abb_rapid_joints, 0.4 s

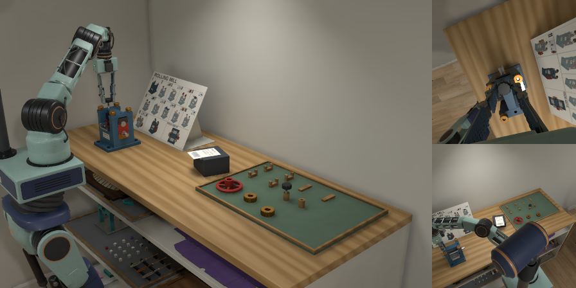R joints -32 55 31 50 -25 80 -29, 490 466 210, 0 1 -100, 100 -8 0, 32. Torso joints 420. Base. Camera -519 -1542 830, 59 72 -36, 77 -63 -1
MoveAbsJ [-32.5,55.0,31.0,49.8,-25.0,80.3,-29.3], vmax, fine, tool0;
g_MoveTo 32.3;
Set_torso [420.3];
Set_base [0.0,0.0,0.0];

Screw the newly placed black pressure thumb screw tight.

MoveAbsJ [-35.8,54.0,22.8,49.2,-18.2,79.7,18.9], vmax, fine, tool0;
g_MoveTo 24.5;
Set_base [0.0,-0.2,0.0];
